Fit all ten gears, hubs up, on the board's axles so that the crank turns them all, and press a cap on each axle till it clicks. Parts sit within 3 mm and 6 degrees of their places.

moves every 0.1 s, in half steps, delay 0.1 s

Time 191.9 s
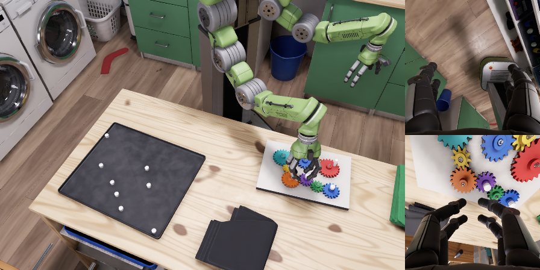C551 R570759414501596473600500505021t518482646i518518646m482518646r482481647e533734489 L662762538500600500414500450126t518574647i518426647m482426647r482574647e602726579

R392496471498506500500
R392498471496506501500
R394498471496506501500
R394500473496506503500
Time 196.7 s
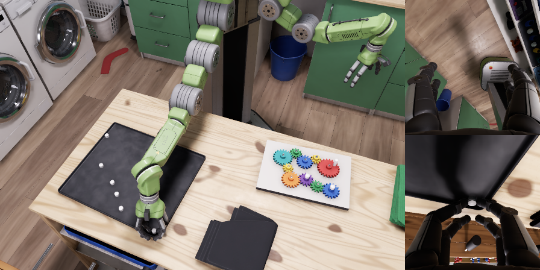C551 R442780374495592461599500488013t518485646i518514646m482512645r482489646e475716469 L662762538500600500414500450126t518574647i518426647m482426647r482574647e602726578

R500494502
R500488502
R502480502
R503466504
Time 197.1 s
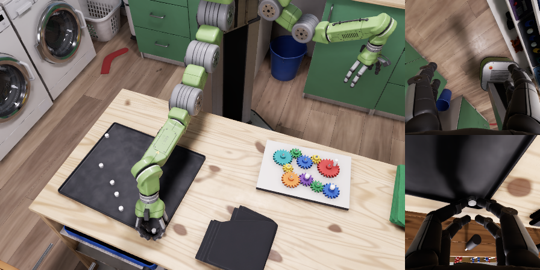C551 R441779374495592461599500488013t518485646i518515646m482512645r482489646e475716469 L662762538500600500414500450126t518574647i518426647m482426647r482574647e602726578

R503452506
R510434509
R522426513500496500500
R540430522500492500500
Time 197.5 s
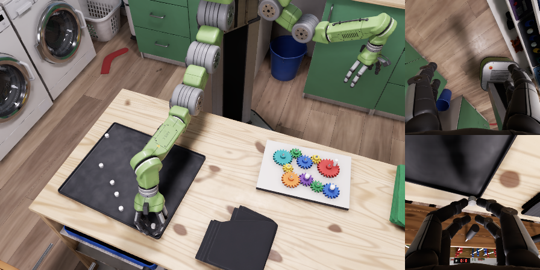C551 R443768375495592461599500488013t518485646i518515646m482512645r482489646e475718470 L662762538500600500414500450126t518574647i518426647m482426647r482574647e602726578

R554444530502490500500
R567462536502490500500
R573476539500488500500
R576490542502486500500
